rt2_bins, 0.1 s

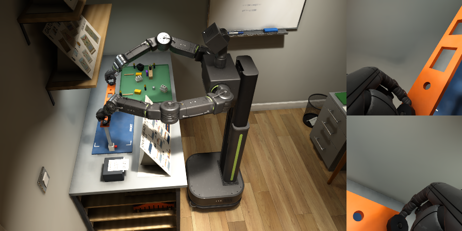R 715 -202 254, 0 0 -100, 93 -37 0, 12, tips 11 22 104, 15 56 105, 6 38 53, -9 36 47, -18 35 43. L 722 151 254, 0 0 -100, -91 40 -1, 10, tips 14 -23 104, 16 -52 105, 6 -38 53, -8 -36 47, -18 -35 43. Base. Camera 412 1325 1386, -5 -72 -69, -100 8 -2

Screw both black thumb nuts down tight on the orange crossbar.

0 128 128 128 127 128 123 255 128 128 128 128 128 128 128 128 128 128 128 128 128 128 128 128 128 128 128 128 130 224 128 129 128 128 127 128 128 128 128 128 128 128 128 128 128 128 128 128
